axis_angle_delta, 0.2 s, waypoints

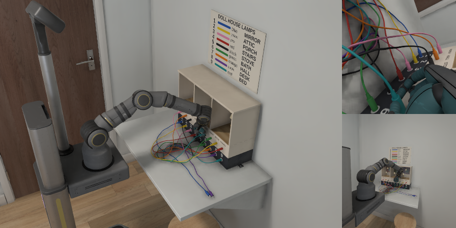R 619 -29 96, 34 -14 -93, -8 98 -18, 1, tips 15 29 90, 16 48 91, 5 38 53. Base. Camera -234 -1272 1189, 40 74 -54, 88 -47 0

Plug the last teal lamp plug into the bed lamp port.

position: 0.6 0.0 0.0; rotation: -0.08 0.71 0.70 0.2; gripper: 0.0; thumb: 0.0 0.6 -0.3; index: 0.1 -0.7 -0.4; middle: 0.0 0.0 0.0
base: 0.0 0.0 0.0
